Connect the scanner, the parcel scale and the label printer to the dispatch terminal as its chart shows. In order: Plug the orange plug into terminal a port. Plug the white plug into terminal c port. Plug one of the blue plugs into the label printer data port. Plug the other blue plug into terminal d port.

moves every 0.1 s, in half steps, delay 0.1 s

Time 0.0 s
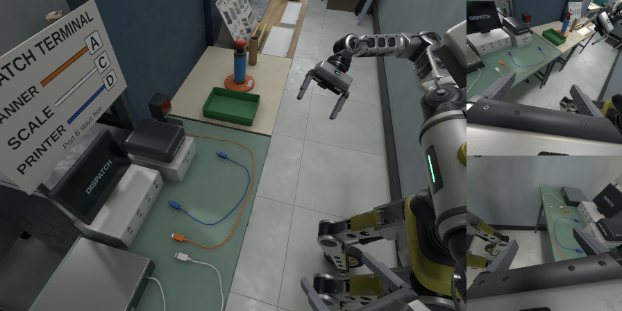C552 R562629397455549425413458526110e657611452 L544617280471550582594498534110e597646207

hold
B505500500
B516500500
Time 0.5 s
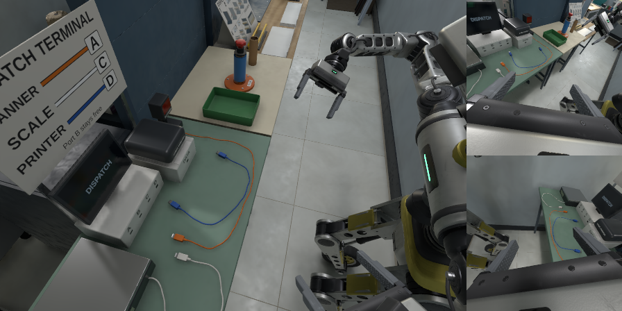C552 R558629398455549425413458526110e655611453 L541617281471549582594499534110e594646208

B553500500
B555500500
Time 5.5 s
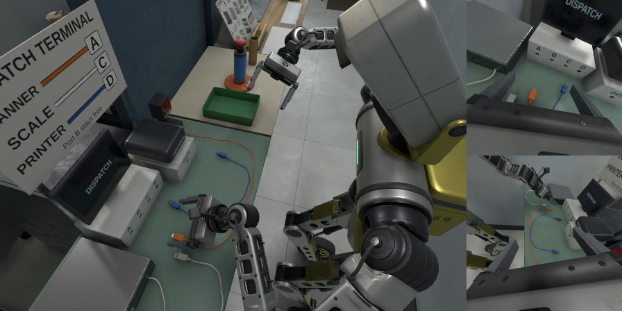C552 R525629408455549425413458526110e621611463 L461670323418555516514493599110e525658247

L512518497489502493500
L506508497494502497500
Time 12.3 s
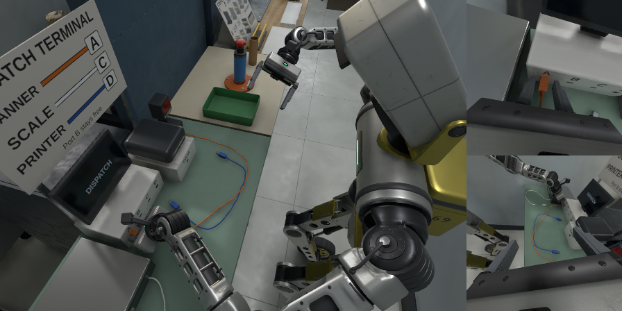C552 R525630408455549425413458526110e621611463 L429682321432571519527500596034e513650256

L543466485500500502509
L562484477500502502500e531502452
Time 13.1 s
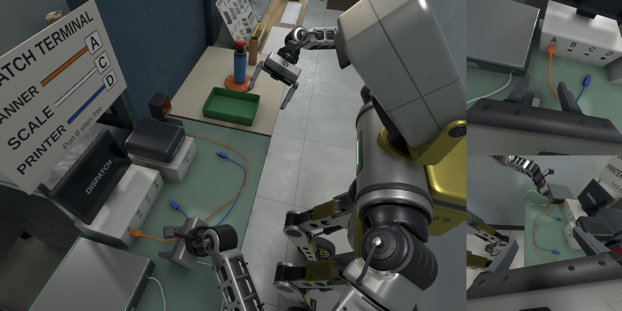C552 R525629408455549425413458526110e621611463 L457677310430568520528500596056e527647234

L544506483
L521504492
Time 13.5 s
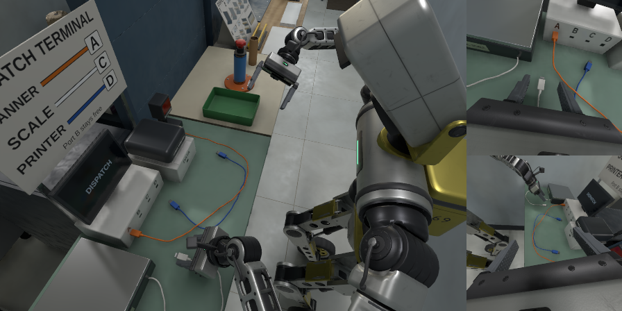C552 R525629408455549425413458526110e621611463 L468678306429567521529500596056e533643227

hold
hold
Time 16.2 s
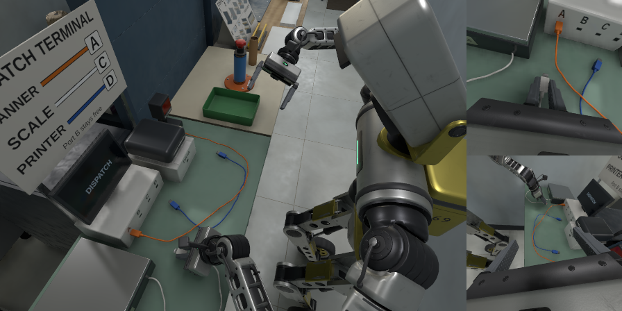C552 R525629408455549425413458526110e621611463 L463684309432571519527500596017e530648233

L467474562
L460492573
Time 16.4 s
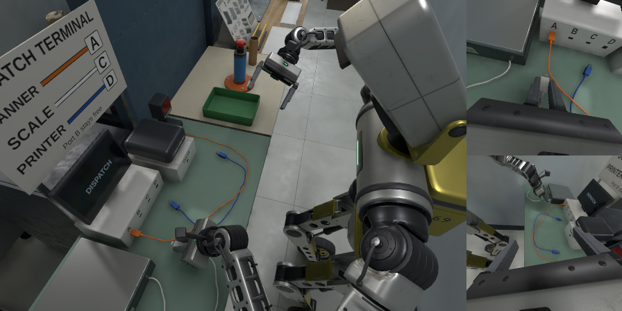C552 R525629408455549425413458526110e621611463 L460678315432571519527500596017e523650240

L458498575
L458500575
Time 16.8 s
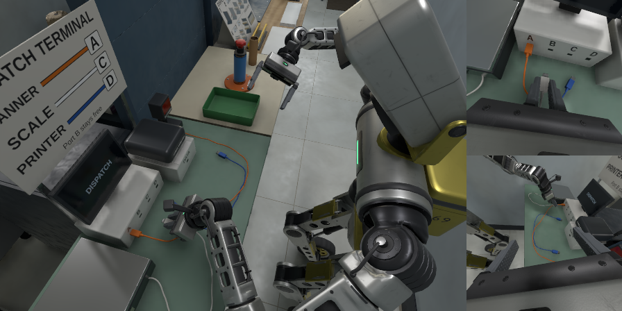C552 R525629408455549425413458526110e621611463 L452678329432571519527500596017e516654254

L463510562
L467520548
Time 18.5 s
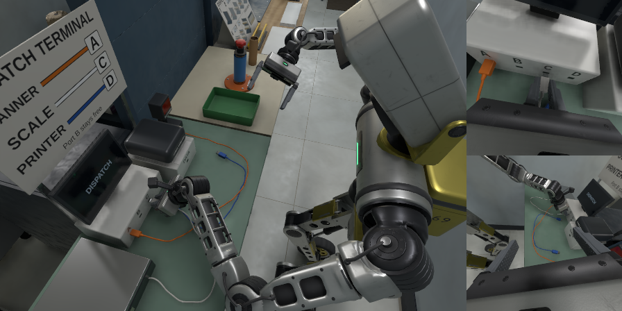C552 R525630408455549425413458526110e621611463 L438684347432571519527500596017e510655274

L488500501
L486500502
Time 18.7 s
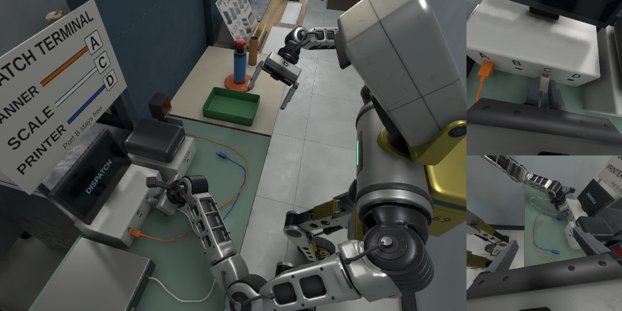C552 R525629408455549425413458526110e621611463 L437684347432571519527500596017e510655275

L482500504
L480500504
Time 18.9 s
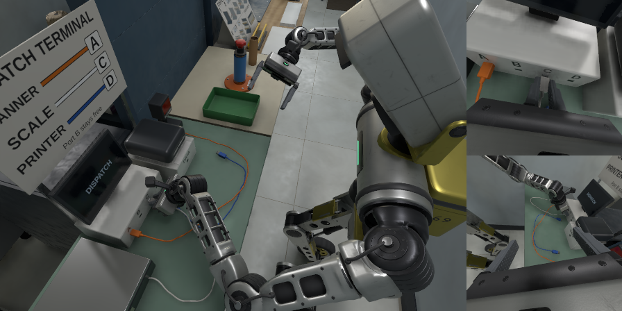C552 R526629408455549425413458526110e621611463 L437683347433571519527500596017e509654275

L478500504
hold
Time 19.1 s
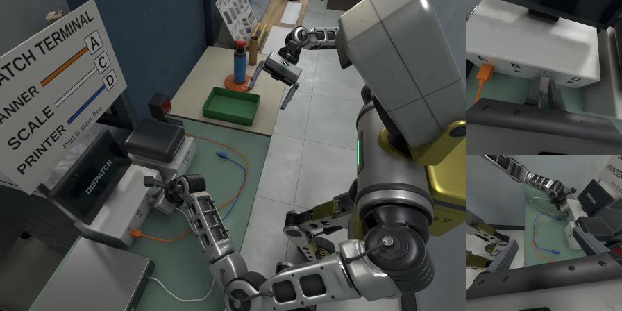C552 R526629408455549425413458526110e621611463 L436683348433572519527500596017e509654276

hold
L492500501
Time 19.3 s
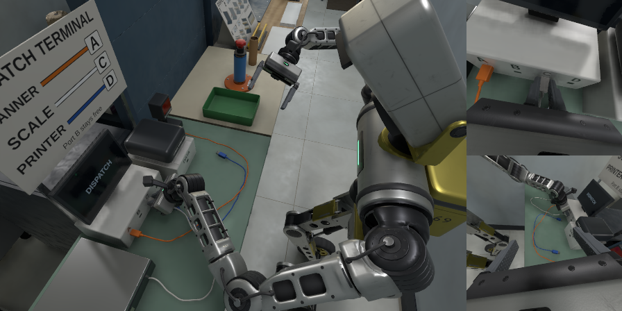C552 R526629408455549425413458526110e621611463 L436683348433572519527500596017e509654276

L498500498
L500500498
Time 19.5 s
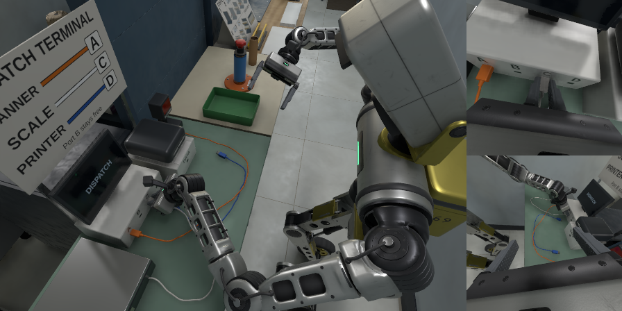C552 R526629408455549425413458526110e621611463 L436683348433572519527500596017e509654276

L502500498
hold
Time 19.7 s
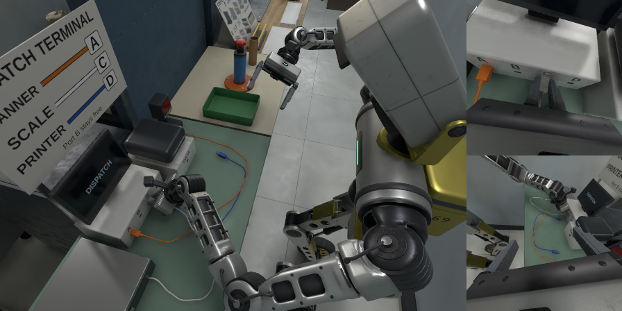C552 R525630408455549425413458526110e621611463 L436684348432571519527500596017e509654276

hold
R506500519 L502500500500500500517
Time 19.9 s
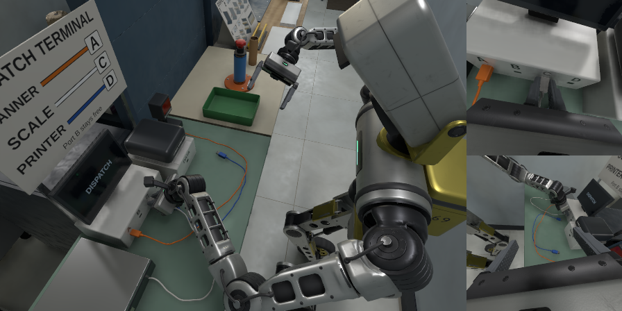C552 R525630408455549425413458526110e621611463 L436684348432571519527500596017e509654275

R512500539 L500500500
R516500557 L500500500
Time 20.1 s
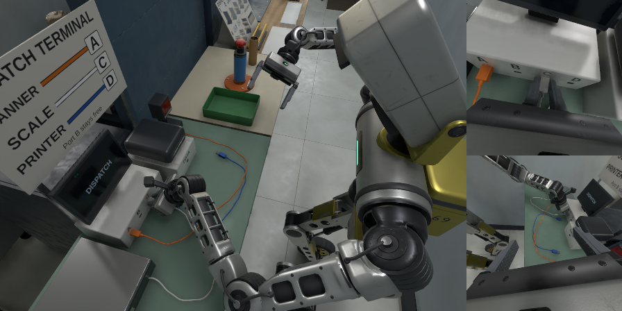C552 R526629409455549425413458526110e621610463 L436684348432571519527500596033e509654275

R517500567 L500498500
R516500557 L508482497
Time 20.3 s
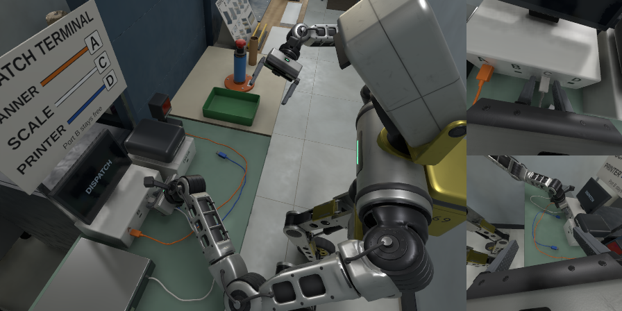C552 R528629415455549425413458526110e624608462 L436684347432571519527500596034e509654275

R512500539 L518464498
R506500519 L529458509
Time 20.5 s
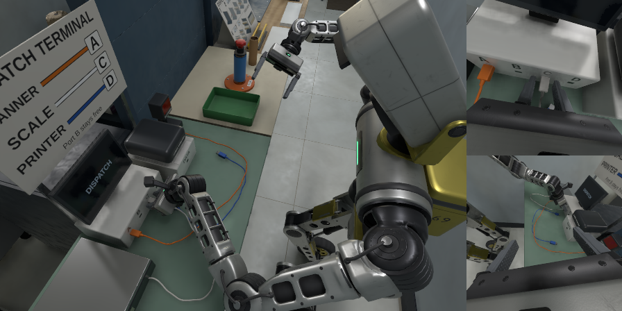C552 R530629422455548425413458526110e627607461 L436682347432571519527500596034e509654275

L541466522500502500505
L555482544500506500500
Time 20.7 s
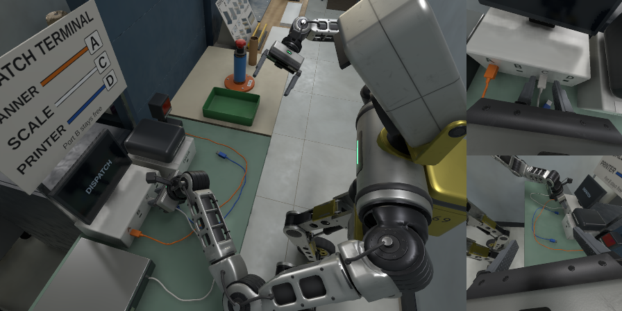C552 R530629424455549425413458526110e627606461 L440677348432571519527500596034e508653274

L565498561500508502504
L570506571500508502500
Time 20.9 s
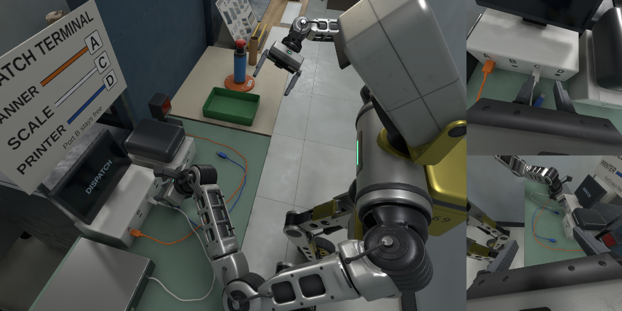C552 R530629424455549425413458526110e627606461 L445675352432571521529500596039e508653276

L570506571500508502503e511520547
L570504571500508502500e514520551
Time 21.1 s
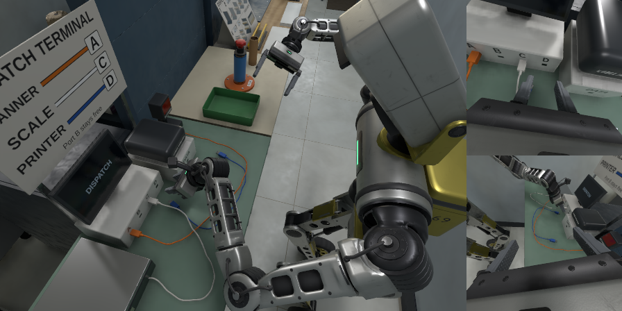C552 R530629424455549425413458526110e627606461 L453676360432570523532500595043e509655280

L570504573500508502504
L570504573502508502500
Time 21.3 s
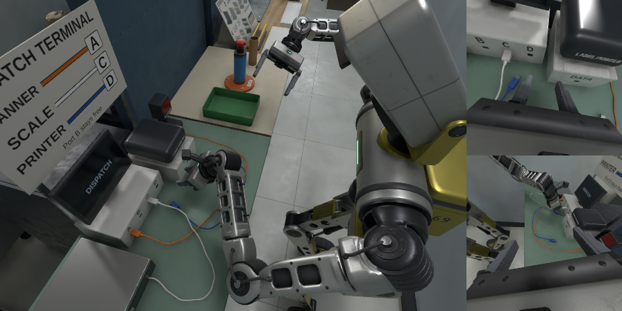C552 R530629424455549425413458526110e627606461 L461676368432569525535500594046e511657286

L570504571502508502503
L570504571500508502500
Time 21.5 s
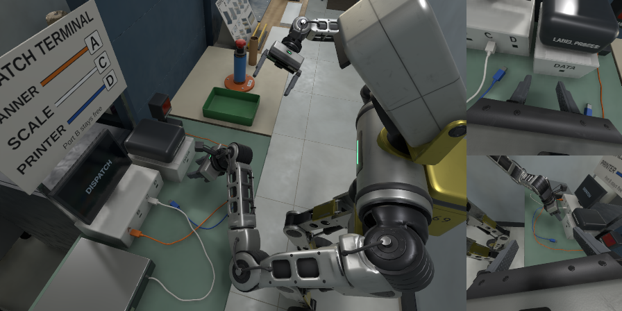C552 R530629424455549425413458526110e627606461 L469676376433569528538500593050e512659292

L570504571500508502503
L570504571502508502500
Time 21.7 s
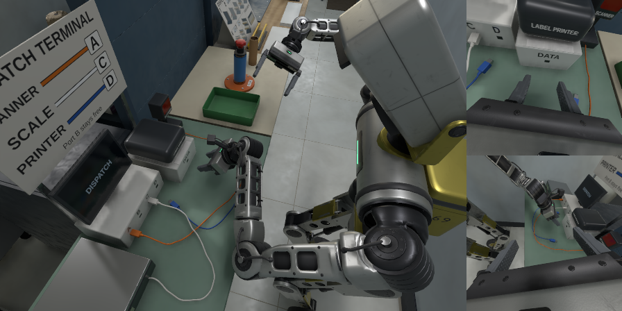C552 R530629424455549425413458526110e627606461 L477677383433568530541500591053e514659298

L566504565502508502500
L552502553500508500500
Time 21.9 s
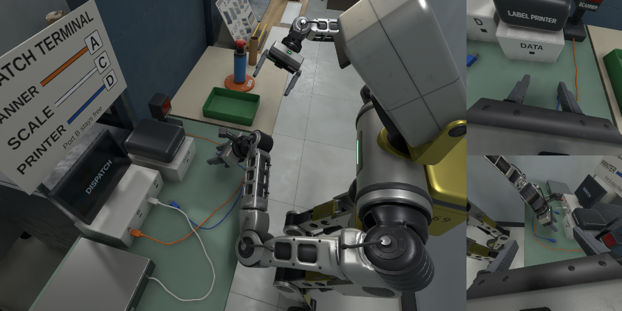C552 R530629424455549425413458526110e627606461 L485677391433567532543500590056e516660304

L536502536500506500500
L520502520
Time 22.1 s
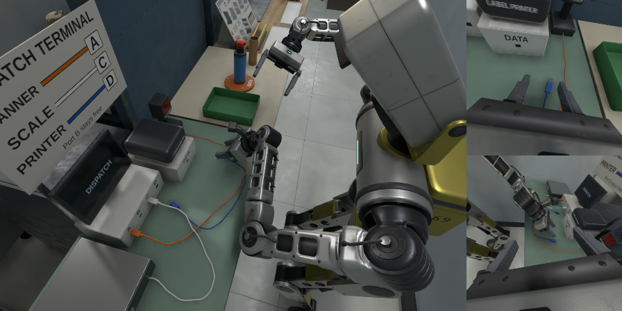C552 R530629424455549425413458526110e627606461 L491678397434567534546500589056e518660309

L507502507500500500503
hold
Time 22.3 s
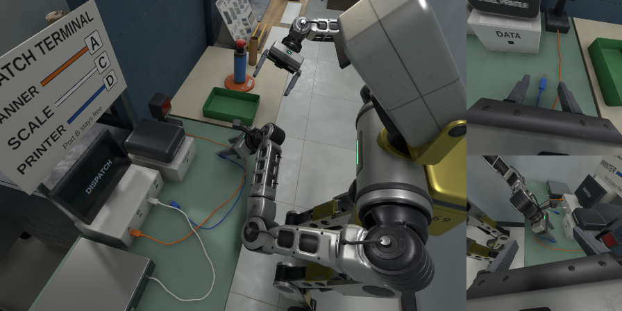C552 R530629424455549425413458526110e627606461 L493678400434567535547500588056e519660311

hold
hold
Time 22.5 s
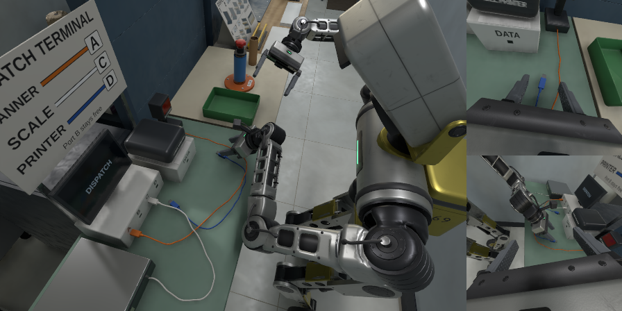C552 R530629424455549425413458526110e627606461 L493678400434567535547500588059e520660312

hold
hold
L490522505500506496481
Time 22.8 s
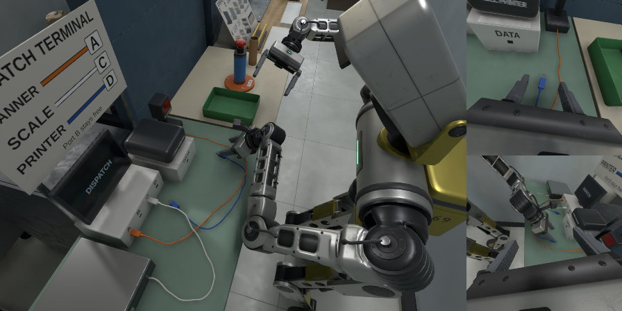C552 R530629424455549425413458526110e627606461 L493678400434567535547500588059e520660312

L481544510497512494472
L481550510495512494500
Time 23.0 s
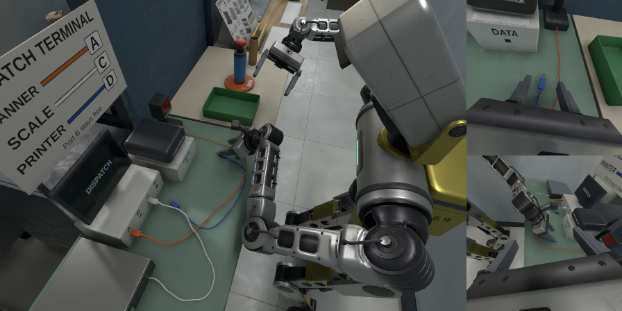C552 R530629424455549425413458526110e627606461 L492681401437568536549500587036e519660311

L487546509498508496500
L491542507500504496500
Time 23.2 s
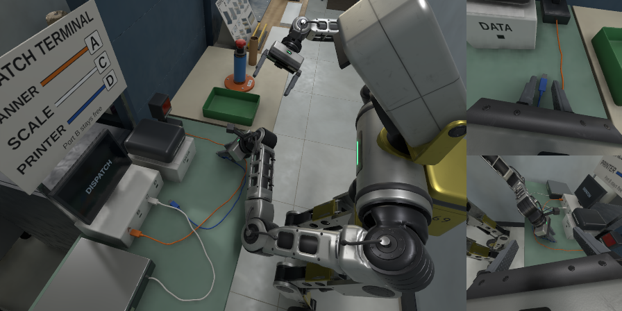C552 R530629424455549425413458526110e627606461 L490686402439570538553500585031e519660310

L492534503500502498500
L496518502
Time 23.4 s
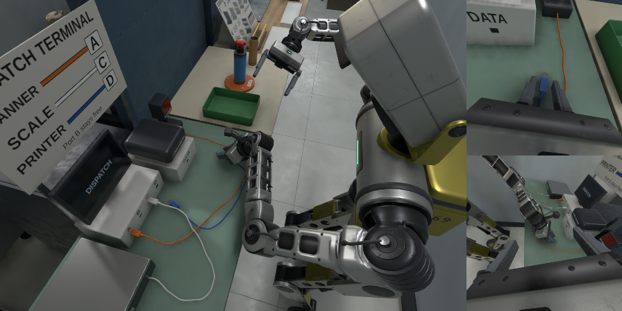C552 R530629424455549425413458526110e627606461 L489691402441571538554500584031e520661310

L500506500
hold
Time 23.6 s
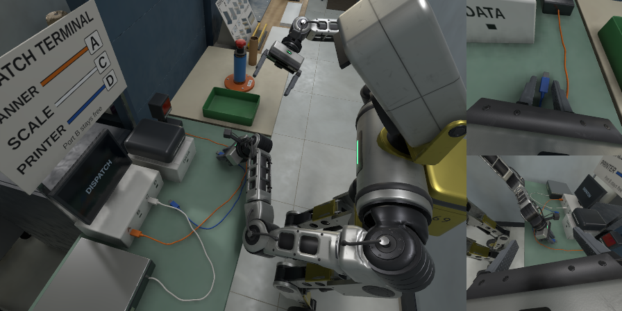C552 R530629424455549425413458526110e627606461 L489692403441571538554500584031e520661310

L500500500500500500496
hold
